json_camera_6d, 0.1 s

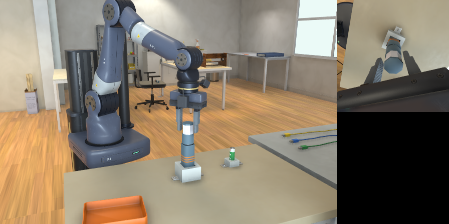R 63 52 975, 1 97 26, 87 12 -47, 47. Camera 480, -1 -97 -26
{"arm": {"position": [0.063, 0.052, 0.975], "rotation": [0.489, -0.227, 0.842, 0.872, 0.121, -0.474], "gripper": 0.047}}

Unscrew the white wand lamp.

{"arm": {"position": [0.063, 0.051, 0.975], "rotation": [0.822, -0.156, 0.548, 0.570, 0.205, -0.796], "gripper": 0.047}}
